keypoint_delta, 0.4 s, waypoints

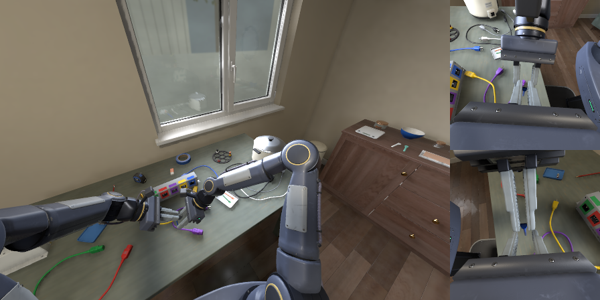R -186 610 323, -67 71 -23, -33 0 94, 30. L -198 561 320, 69 68 25, 34 0 -94, 11. Base. Camera 772, 0 60 80, 100 0 0

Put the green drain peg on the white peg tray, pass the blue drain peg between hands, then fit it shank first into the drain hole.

R531470511501501500501501500 L470497488497500512504500491 B500500500
